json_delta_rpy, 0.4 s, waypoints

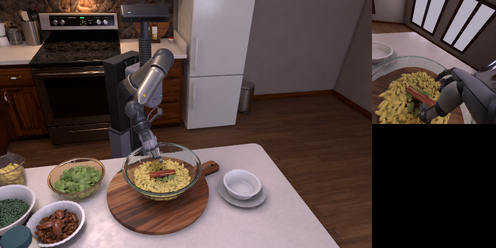R 453 -421 173, 26 27 -93, 72 -69 0, 40, tips 12 3 98, 13 76 98, 5 36 62, -8 34 55. Camera 946 -1073 827, -43 73 -53, 85 53 4

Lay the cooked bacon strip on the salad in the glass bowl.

{"arm": {"position": {"x": -22.4, "y": 14.3, "z": 86.5}, "rotation": {"roll": 0.1, "pitch": 0.1, "yaw": 0.0}, "grip": 0.51, "thumb": {"thumb_x": 0.3, "thumb_y": 0.1, "thumb_z": -0.2}, "index": {"index_x": 0.3, "index_y": -0.2, "index_z": 0.0}, "middle": {"middle_x": 0.0, "middle_y": 0.0, "middle_z": 0.1}, "ring": {"ring_x": 0.0, "ring_y": 0.0, "ring_z": 0.1}}}
